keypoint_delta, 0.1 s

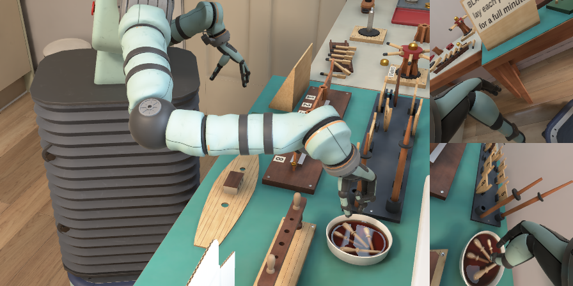R 251 688 829, -1 98 -18, 89 9 45, 6, tips 13 26 104, 13 52 105, 5 36 62. L 32 783 1550, -22 96 -16, -97 -22 0, 81, tips 13 10 103, 18 -89 104, 3 -90 105. Base. Camera 764, -1 54 84, 100 1 0

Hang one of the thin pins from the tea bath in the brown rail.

R483501499512501497515500509t500501500i500500500m500499499 L500500500500500500500500500 B500500500
